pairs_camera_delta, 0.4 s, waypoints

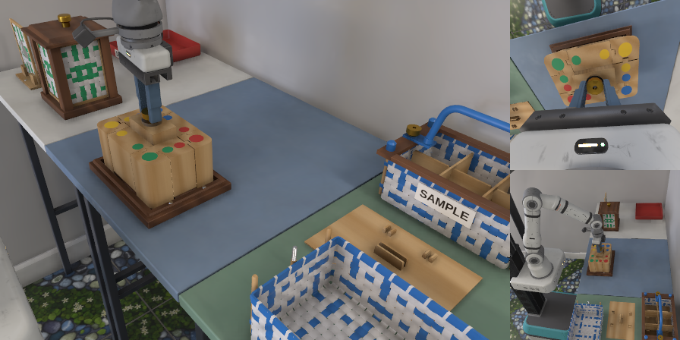R -183 -104 792, -2 82 57, -56 -48 67, 31. Base. Camera 517, 2 -82 -57

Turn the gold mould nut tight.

position x=+0 y=-1 z=+0 rotation rx=-1.2 ry=+44.9 rz=+31.1 grip=-11
